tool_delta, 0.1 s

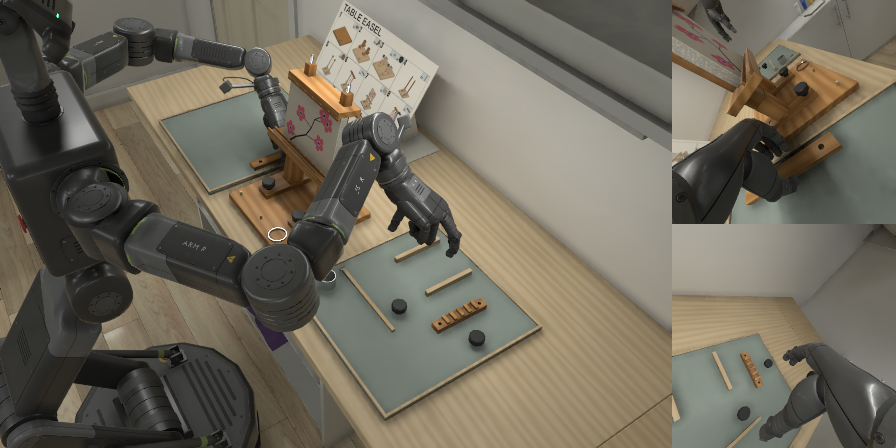R 153 796 777, 0 100 1, 88 0 -48, 96, tips 15 -10 124, 24 104 125, 6 104 126, -10 40 66, -21 39 59. L -146 981 1274, 5 100 -7, -52 9 85, 37, tips 15 -21 125, 21 -73 125, 4 -73 125, -13 -73 121, -28 -75 109. Base. Camera 1887, 0 70 71, 100 0 0

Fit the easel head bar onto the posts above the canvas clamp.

R500500500500500500499t500500500m500500500r500500500l500500499 L500500506500500500501t500501500i500500500m500500500r500500500 B500500500
